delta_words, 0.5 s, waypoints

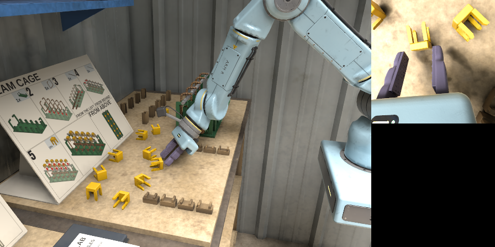R -56 422 772, -67 71 -21, -30 0 95, 37. Base. Camera 468, 0 39 92, 100 0 0

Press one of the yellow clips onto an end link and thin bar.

R left 12 down 14 near 8 B500500500
